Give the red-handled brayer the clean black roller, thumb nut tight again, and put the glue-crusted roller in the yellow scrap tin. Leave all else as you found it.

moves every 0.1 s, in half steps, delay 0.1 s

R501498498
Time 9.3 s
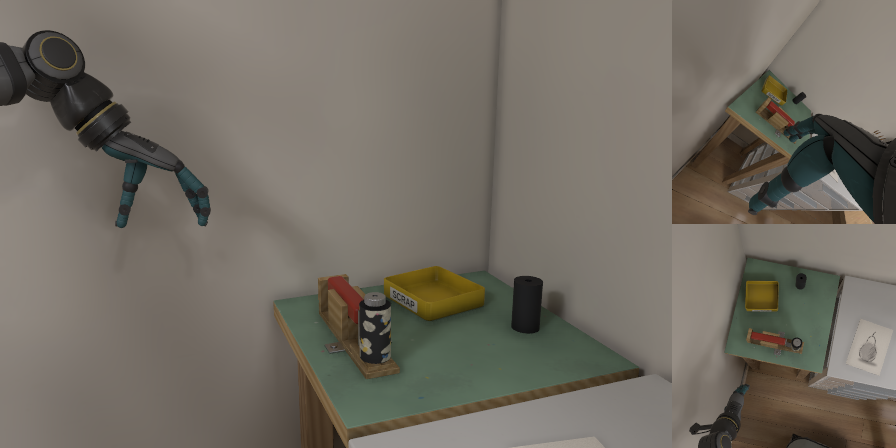C515 R447549438500600500599500516080t513490603i518589604m503590605e380516365

R501494498
R502480497e502482501
R504460498e502464501
R504442498e502446501
R503436499e502440501
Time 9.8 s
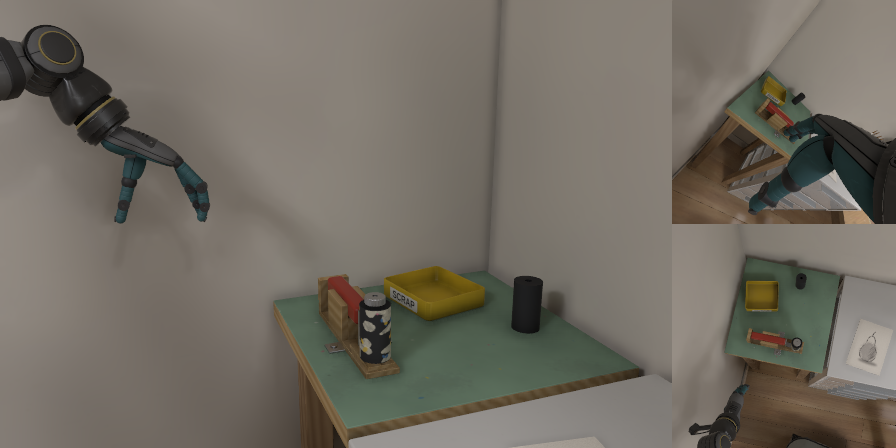C515 R447545438500600500599500516080t513490603i518589604m503590605e380512365

R501440498e500440500
R501452498e497448501
hold
hold
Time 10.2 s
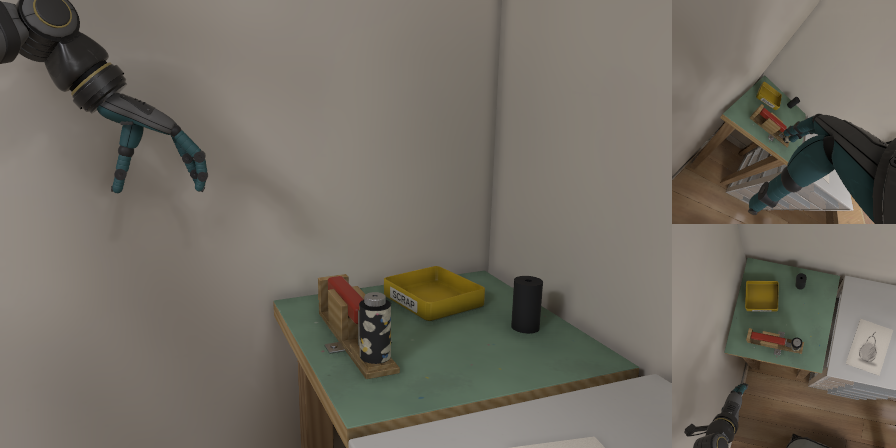C515 R447536438500600500599500516080t513490603i518589604m503590605e380503365

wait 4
Ri501500500m501500500
Ri502500500
Rm502500500
hold
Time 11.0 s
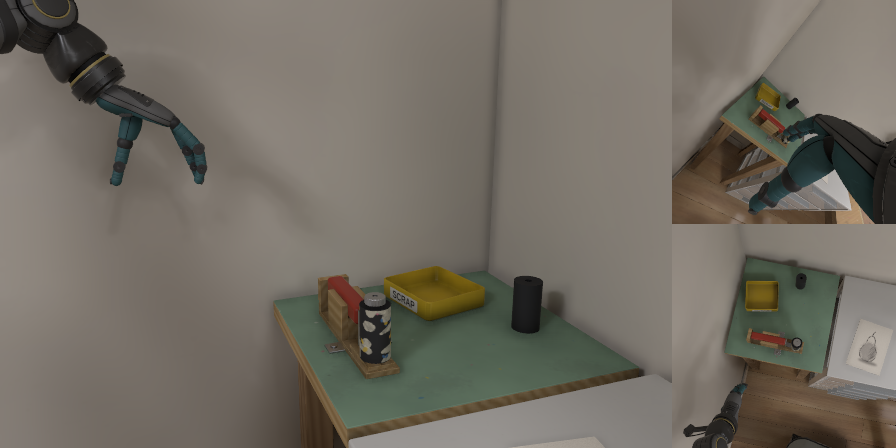C515 R447535438500600500599500516080t513490603i520589604m505590605e380503365

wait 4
Re511484490
Re520470482
Re530460476
Re533460475
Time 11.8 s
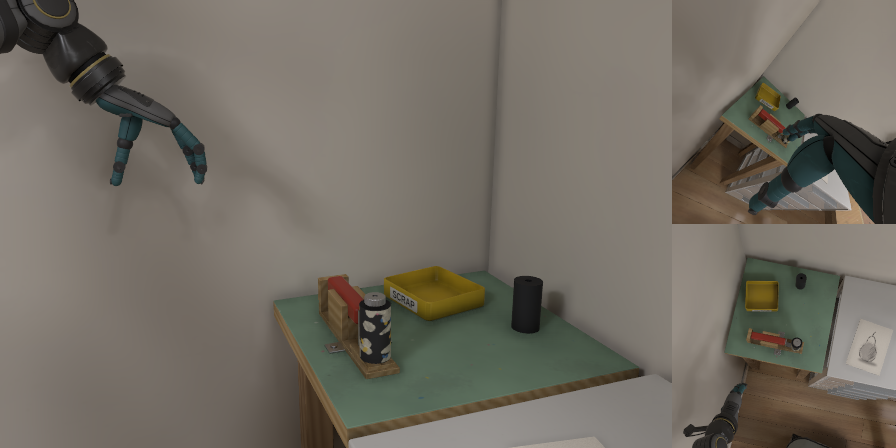C515 R447535438500600500599500515080t513490603i520589604m505590605e382499363

Re535464476
R503498495t500503501i500494501m500497500e533466475
R508500479t500508501i500488501m500491500e520466470
R514504457t500511501i500486501m500488500
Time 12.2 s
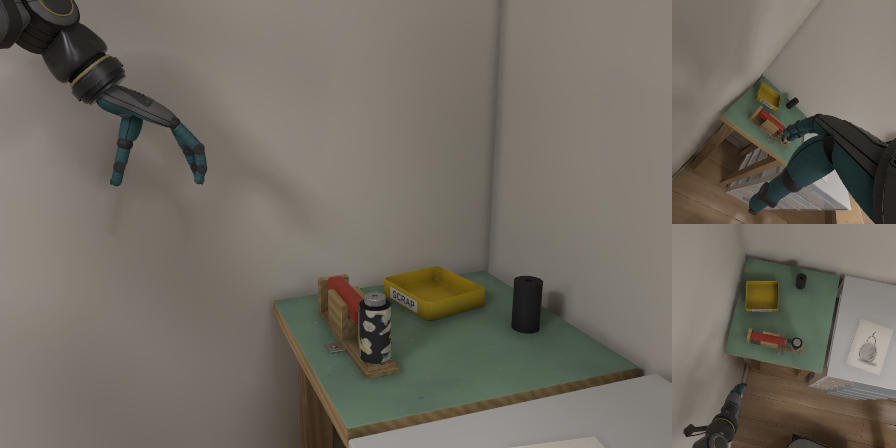C515 R447535438500600500599500515080t513491604i520585605m505588605e387493359

R521508429t500512500i500488500m500488500
R528512405t500511500i500489500m500488500
R534514388t500511500i500489500m500488500
R535516377500502500500t500513500i500491500m500488500e510444404
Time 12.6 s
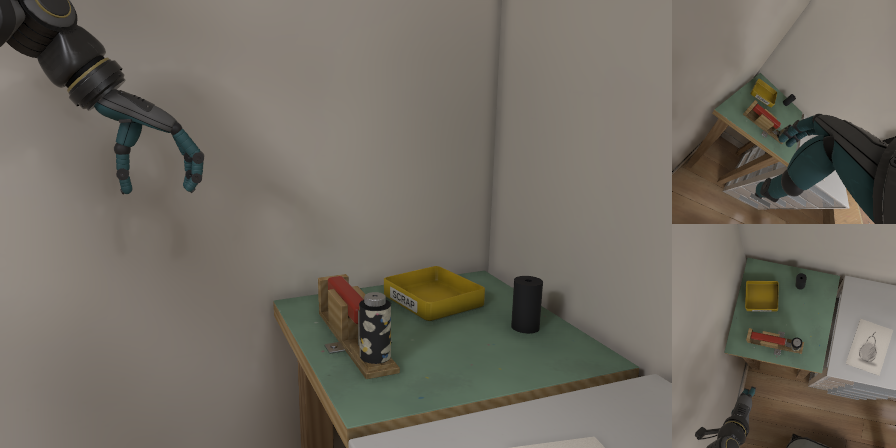C515 R450536427501600500599499516053t513505605i520569606m505573605e386486349

R537518373i500495500m500495500
R536518375t500504500i500497500m500495500
R533518389t500503500m500497500
R526520404t500504499i500496499m500496499e529476420
